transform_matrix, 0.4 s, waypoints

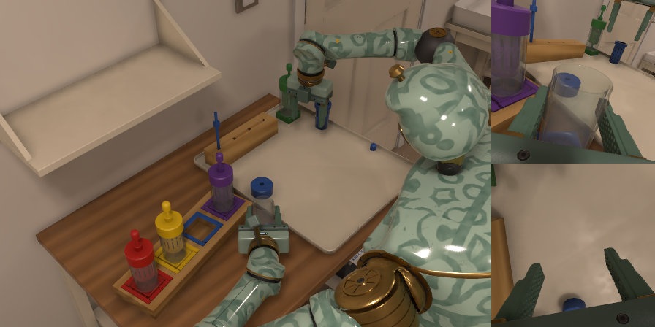R 556 -312 138, 0 1 -100, -99 -14 0, 70. L 477 -3 82, 59 -79 -13, -80 -60 1, 54. Base. Camera -66 707 1017, 48 -58 -66, -79 -61 -4
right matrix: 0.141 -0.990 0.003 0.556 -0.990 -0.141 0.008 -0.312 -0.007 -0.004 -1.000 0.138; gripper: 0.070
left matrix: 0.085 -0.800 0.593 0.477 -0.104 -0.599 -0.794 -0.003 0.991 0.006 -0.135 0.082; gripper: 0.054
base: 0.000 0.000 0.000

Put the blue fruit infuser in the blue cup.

right matrix: 0.207 -0.978 0.007 0.582 -0.978 -0.207 0.007 -0.410 -0.005 -0.009 -1.000 0.128
left matrix: 0.083 -0.800 0.594 0.477 -0.104 -0.600 -0.793 -0.003 0.991 0.004 -0.133 0.082; gripper: 0.044
